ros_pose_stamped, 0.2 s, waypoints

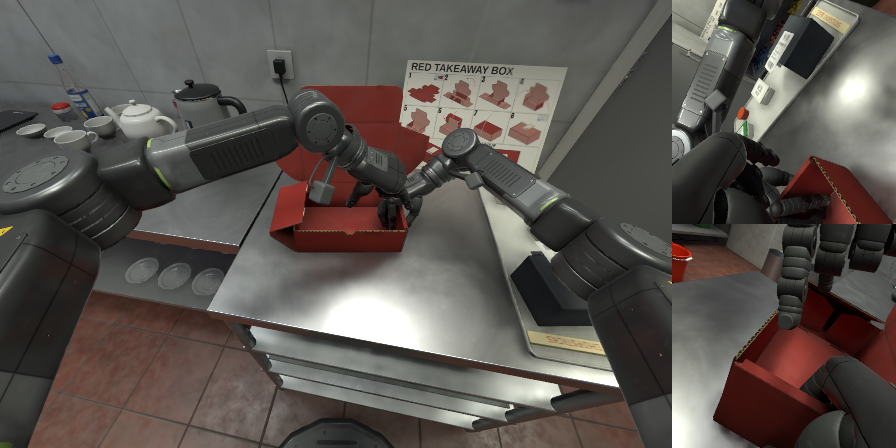R 570 -139 821, -23 13 -97, -5 99 14, 11, tips 17 28 125, 21 53 126, 4 54 125, -12 55 121, -28 54 110. L 532 -86 931, 30 -7 -95, 11 99 -4, 72, tips 15 12 123, 15 -106 124, 6 -43 75, -10 -40 66, -21 -39 59. Base. Head 0 38. Camera 155 -2 1275, 68 1 -73, 1 -100 0
right_pose: {position: {x: 0.5695, y: -0.1387, z: 0.8212}, orientation: {x: 0.034, y: -0.991, z: -0.067, w: 0.113}}
right_gripper: {position: 0.0109}
right_thumb: {thumb_x: 0.0168, thumb_y: 0.0276, thumb_z: 0.1249}
right_index: {index_x: 0.0205, index_y: 0.0528, index_z: 0.1263}
right_middle: {middle_x: 0.0039, middle_y: 0.0543, middle_z: 0.1246}
right_ring: {ring_x: -0.0122, ring_y: 0.0547, ring_z: 0.1214}
right_little: {little_x: -0.0281, little_y: 0.0537, little_z: 0.1097}
left_pose: {position: {x: 0.5318, y: -0.0856, z: 0.9312}, orientation: {x: 0.051, y: 0.986, z: -0.029, w: 0.154}}
left_gripper: {position: 0.0718}
left_thumb: {thumb_x: 0.0154, thumb_y: 0.0123, thumb_z: 0.1230}
left_index: {index_x: 0.0152, index_y: -0.1056, index_z: 0.1237}
left_middle: {middle_x: 0.0061, middle_y: -0.0435, middle_z: 0.0745}
left_ring: {ring_x: -0.0098, ring_y: -0.0405, ring_z: 0.0661}
left_little: {little_x: -0.0211, little_y: -0.0387, little_z: 0.0595}
base: {forward: 0.0000, left: 0.0000, turn_left: 0.000}
head: {pan: 0.006, tilt: 0.665}

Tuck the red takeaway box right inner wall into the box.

right_pose: {position: {x: 0.5693, y: -0.1380, z: 0.8206}, orientation: {x: 0.033, y: -0.991, z: -0.068, w: 0.114}}
right_gripper: {position: 0.0277}
right_thumb: {thumb_x: 0.0163, thumb_y: 0.0220, thumb_z: 0.1241}
right_index: {index_x: 0.0205, index_y: 0.0668, index_z: 0.1263}
right_middle: {middle_x: 0.0039, middle_y: 0.0653, middle_z: 0.1246}
right_ring: {ring_x: -0.0122, ring_y: 0.0657, ring_z: 0.1214}
right_little: {little_x: -0.0281, little_y: 0.0687, little_z: 0.1097}
left_pose: {position: {x: 0.5374, y: -0.0336, z: 0.9536}, orientation: {x: 0.042, y: 0.992, z: -0.052, w: 0.111}}
left_gripper: {position: 0.0721}
left_thumb: {thumb_x: 0.0156, thumb_y: 0.0120, thumb_z: 0.1228}
left_index: {index_x: 0.0152, index_y: -0.1054, index_z: 0.1234}
left_middle: {middle_x: 0.0062, middle_y: -0.0432, middle_z: 0.0747}
left_ring: {ring_x: -0.0101, ring_y: -0.0398, ring_z: 0.0669}
left_little: {little_x: -0.0212, little_y: -0.0391, little_z: 0.0600}
base: {forward: 0.0000, left: -0.0001, turn_left: -0.001}
